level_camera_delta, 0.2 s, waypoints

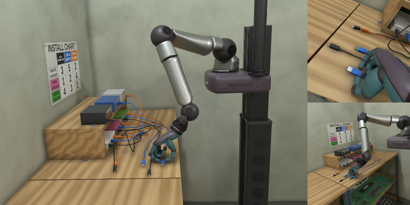R 14 496 1063, -3 95 -32, -100 0 10, 11, tips 17 28 106, 18 66 108, 6 43 74, -10 40 66, -21 39 59. Base. Camera 496, -1 22 97, 100 5 0

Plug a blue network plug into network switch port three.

R500504500500500500501t500500500i500500500m500500499r500500500l500500500 B500500500
